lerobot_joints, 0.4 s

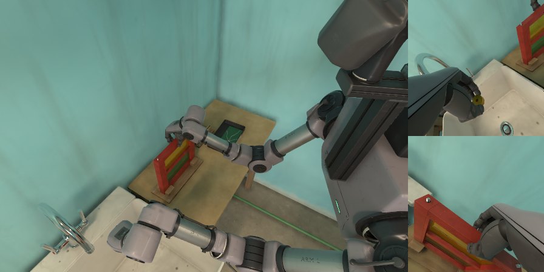R joints 28 3 92 -11 -87 20, 603 -330 1044, -1 0 -100, 91 -41 -1, 24, tips 15 27 124, 22 66 125, 5 66 125, -12 43 55, -28 40 51. L joints 38 -12 88 5 -92 -23, 633 137 1083, 0 0 -100, -87 50 0, 19, tips 15 -32 124, 22 -67 126, 5 -66 125, -12 -43 56, -28 -40 51. Torso joints 563. Base. Camera 392 379 1828, 8 -70 -71, -99 -12 1
{"right_j1.pos": 28.3, "right_j2.pos": 2.8, "right_j3.pos": 92.1, "right_j4.pos": -11.5, "right_j5.pos": -86.6, "right_j6.pos": 20.4, "right_grip.pos": 25, "right_thumb_x.pos": 15.0, "right_thumb_y.pos": 27.0, "right_thumb_z.pos": 124.4, "right_index_x.pos": 22.2, "right_index_y.pos": 66.3, "right_index_z.pos": 125.2, "right_middle_x.pos": 5.0, "right_middle_y.pos": 66.1, "right_middle_z.pos": 125.3, "right_ring_x.pos": -11.8, "right_ring_y.pos": 43.4, "right_ring_z.pos": 55.3, "right_little_x.pos": -27.7, "right_little_y.pos": 40.0, "right_little_z.pos": 51.1, "left_j1.pos": 37.8, "left_j2.pos": -12.2, "left_j3.pos": 87.8, "left_j4.pos": 5.0, "left_j5.pos": -92.2, "left_j6.pos": -23.4, "left_grip.pos": 20, "left_thumb_x.pos": 15.3, "left_thumb_y.pos": -32.3, "left_thumb_z.pos": 124.1, "left_index_x.pos": 22.3, "left_index_y.pos": -67.0, "left_index_z.pos": 125.6, "left_middle_x.pos": 5.0, "left_middle_y.pos": -66.1, "left_middle_z.pos": 125.4, "left_ring_x.pos": -11.8, "left_ring_y.pos": -42.7, "left_ring_z.pos": 55.7, "left_little_x.pos": -27.8, "left_little_y.pos": -40.2, "left_little_z.pos": 51.0, "t1.pos": 562.7, "forward.pos": 0.0, "left.pos": 0.0, "turn_left.pos": 0.0}

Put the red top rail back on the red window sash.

{"right_j1.pos": 28.3, "right_j2.pos": 2.8, "right_j3.pos": 92.1, "right_j4.pos": -11.5, "right_j5.pos": -86.5, "right_j6.pos": 20.5, "right_grip.pos": 28, "right_thumb_x.pos": 15.0, "right_thumb_y.pos": 26.0, "right_thumb_z.pos": 124.4, "right_index_x.pos": 22.2, "right_index_y.pos": 67.3, "right_index_z.pos": 125.2, "right_middle_x.pos": 5.0, "right_middle_y.pos": 67.1, "right_middle_z.pos": 125.3, "right_ring_x.pos": -11.6, "right_ring_y.pos": 42.8, "right_ring_z.pos": 55.5, "right_little_x.pos": -27.4, "right_little_y.pos": 39.6, "right_little_z.pos": 51.2, "left_j1.pos": 37.8, "left_j2.pos": -12.2, "left_j3.pos": 87.8, "left_j4.pos": 5.0, "left_j5.pos": -92.2, "left_j6.pos": -23.4, "left_grip.pos": 4, "left_thumb_x.pos": 16.3, "left_thumb_y.pos": -53.3, "left_thumb_z.pos": 116.1, "left_index_x.pos": 22.3, "left_index_y.pos": -55.2, "left_index_z.pos": 122.2, "left_middle_x.pos": 4.0, "left_middle_y.pos": -55.6, "left_middle_z.pos": 121.1, "left_ring_x.pos": -11.6, "left_ring_y.pos": -42.5, "left_ring_z.pos": 56.1, "left_little_x.pos": -27.6, "left_little_y.pos": -40.3, "left_little_z.pos": 50.9, "t1.pos": 562.7, "forward.pos": 0.0, "left.pos": -0.1, "turn_left.pos": 0.0}
